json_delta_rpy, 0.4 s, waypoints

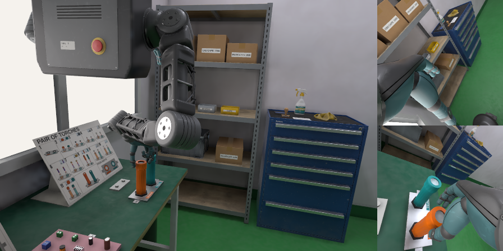R 189 -64 156, 0 0 -100, 88 -48 0, 60, tips 15 9 124, 24 84 125, 6 84 125, -10 39 63. L 680 99 589, 0 1 -100, -82 58 0, 96, tips 15 12 123, 21 -106 124, 4 -106 125, -13 -107 122. Base. Camera -742 -505 563, 94 24 -22, 26 -97 4

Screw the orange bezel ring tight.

{"right": {"position": {"x": -0.2, "y": 1.8, "z": 0.0}, "rotation": {"roll": -0.2, "pitch": 0.0, "yaw": 48.3}, "grip": 0.61, "thumb": {"thumb_x": 0.2, "thumb_y": 0.6, "thumb_z": 0.0}, "index": {"index_x": -1.0, "index_y": -0.1, "index_z": 0.0}, "middle": {"middle_x": 0.0, "middle_y": 0.2, "middle_z": 0.0}, "ring": {"ring_x": 0.0, "ring_y": 0.4, "ring_z": 1.9}}, "left": {"position": {"x": 0.0, "y": -0.3, "z": -0.3}}, "base": {"forward": 0.0, "left": 0.1, "turn_left": 0.0}}
